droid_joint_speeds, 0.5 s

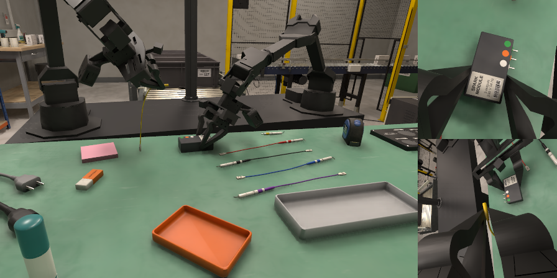R joints 22 9 98 43 85 108, 347 -207 158, -38 57 -72, 90 6 -43, 4. L joints 59 48 57 17 46 138, 361 -110 14, 7 -53 -85, -100 0 -9, 44. Camera 968 -283 275, -89 28 -37, 29 96 2

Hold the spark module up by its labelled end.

[0.00, 0.00, 0.00, 0.00, 0.00, 0.00, 1.00, 0.00, -0.43, 0.75, 0.84, -0.86, -0.48, 0.48]
